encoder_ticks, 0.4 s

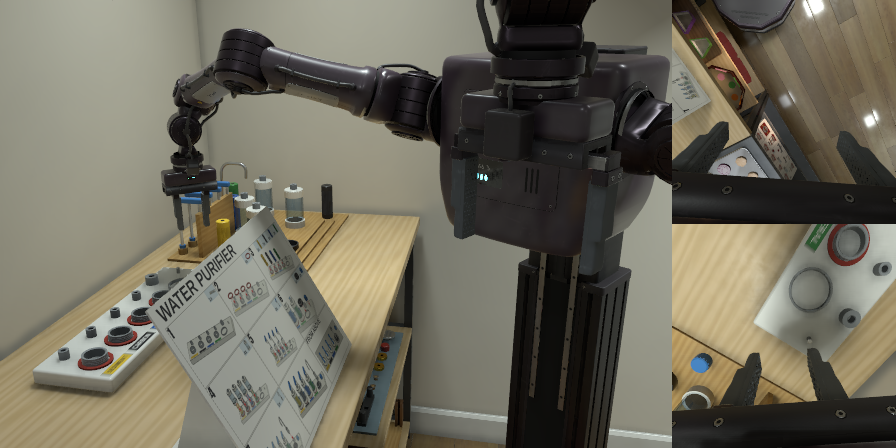R joints 112 37 101 74 70 23 -96, 257 -704 932, 0 0 -100, 95 -31 0, 46. L joints 158 29 -139 99 -78 53 140, 461 221 1178, 0 0 -100, 0 100 0, 110. Torso joints 709. Base. Camera 917 482 1363, -64 -70 -32, -73 68 -2
3323,2473,3202,2890,2850,2314,957,46,3841,2378,463,3176,1162,2651,3640,110,709,0,0,2048

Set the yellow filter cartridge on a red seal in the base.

3408,2637,3138,2777,2852,2376,903,46,3840,2379,462,3176,1163,2650,3640,110,710,0,0,2048
